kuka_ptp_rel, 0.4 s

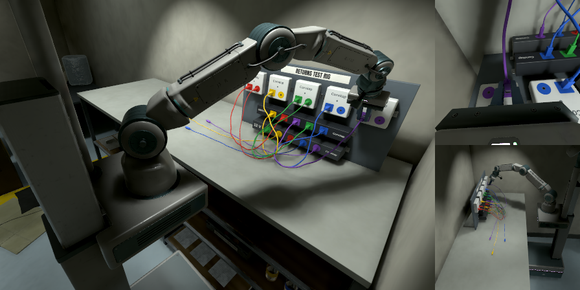R joints 30 53 3 53 16 50 -40, 758 -325 231, 49 2 -87, -4 100 0, 14. Torso joints 594. Base. Camera -162 -503 551, 60 62 -51, 72 -69 2

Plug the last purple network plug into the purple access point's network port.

PTP_REL {A1 -0.89, A2 4.03, A3 -0.44, A4 -7.76, A5 -0.49, A6 4.04, A7 1.53}
GRIP(0.0)
SET_base({forward 0.0, left 0.0, turn_left -0.05})
